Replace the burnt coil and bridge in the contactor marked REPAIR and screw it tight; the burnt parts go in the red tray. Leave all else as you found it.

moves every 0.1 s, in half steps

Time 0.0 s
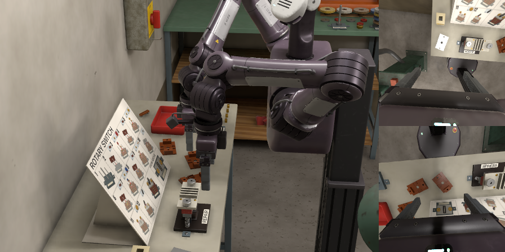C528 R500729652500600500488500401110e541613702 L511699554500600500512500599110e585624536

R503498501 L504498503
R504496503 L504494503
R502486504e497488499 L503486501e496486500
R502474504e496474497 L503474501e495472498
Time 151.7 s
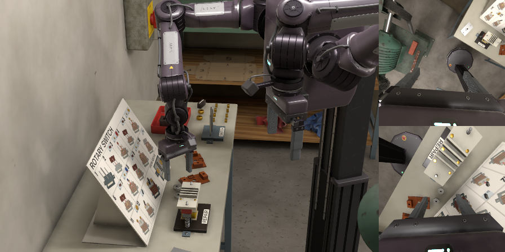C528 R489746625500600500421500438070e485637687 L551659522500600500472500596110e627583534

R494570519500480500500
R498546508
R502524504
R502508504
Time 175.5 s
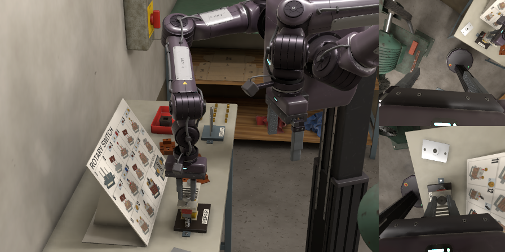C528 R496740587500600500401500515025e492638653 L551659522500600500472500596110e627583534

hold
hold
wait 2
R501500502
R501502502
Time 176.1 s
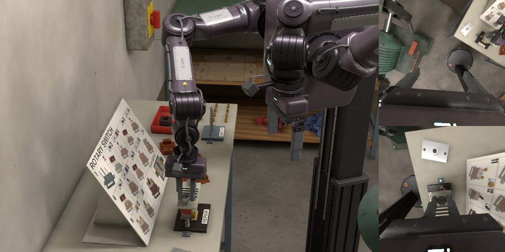C528 R496740587499600500401500515025e492638653 L551659522500600500472500596110e627583534

R502504504
R502504504
R502504504
R503506501
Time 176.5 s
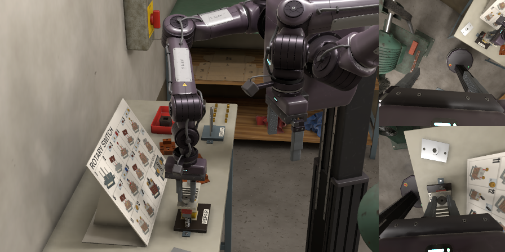C528 R496742587499600500401500515025e492638653 L551659522500600500472500596110e627583534

R503510501
R501508502
hold
R501500502499500498500
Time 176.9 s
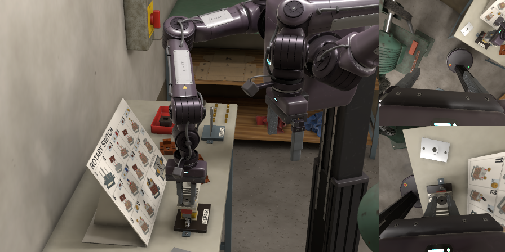C528 R496743587500600500401500514025e492639653 L551659522500600500472500596110e627583534

R501498502
hold
R501498502500522500500
R501498502500566500500
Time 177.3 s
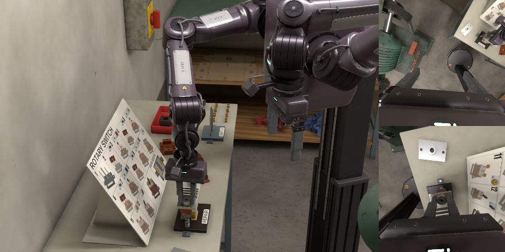C528 R496743587500600500404500527024e492640653 L551659522500600500472500596110e627583534

R501498502499600498500
R501498502499614498500
R501498502500616500500
R501498502498614501500e502526504
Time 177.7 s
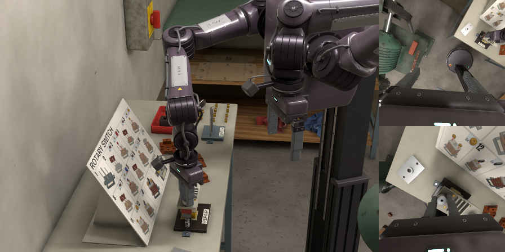C528 R496743587500600500457500590024e492648655 L551659522500600500472500596110e627583534

R501498502498592501500e501510502
R501498502500546500500
hold
hold
R501498502500500500510
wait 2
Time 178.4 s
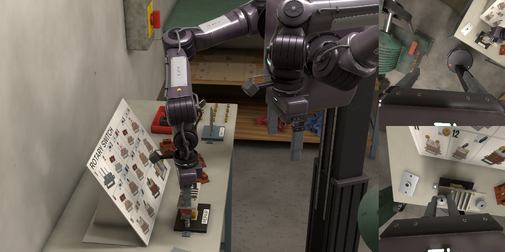C528 R496743587500600500488500599024e492649656 L551659522500600500472500596110e627583534

hold
hold
hold
hold
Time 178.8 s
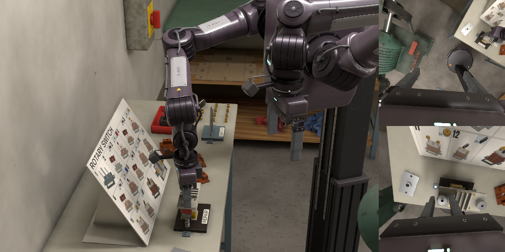C528 R496743587500600500487500599034e492649656 L551659522500600500472500596110e627583534

R504500498
R504500491
R515500494
R527500499
